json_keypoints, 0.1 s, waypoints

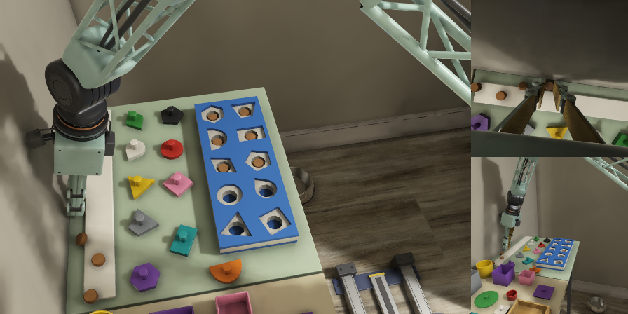R 871 -451 823, 29 0 -96, 0 -100 0, 23. Camera 639 133 1644, -11 -61 -79, -98 19 0
{"arm": {"points": [836.1, -450.4, 937.7, 870.9, -429.5, 822.8, 870.8, -472.0, 822.9]}}

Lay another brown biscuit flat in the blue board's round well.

{"arm": {"points": [781.4, -443.7, 965.7, 816.1, -423.0, 850.7, 816.0, -465.0, 850.8]}}
